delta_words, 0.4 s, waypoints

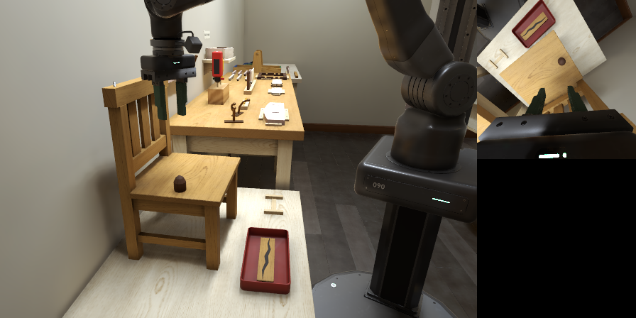R -146 168 712, 0 100 0, -64 0 -77, 44. Base. Camera 531, 0 37 93, 100 -1 0

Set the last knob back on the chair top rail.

R right 16 down 121 near 43 ccw 20 B500500500
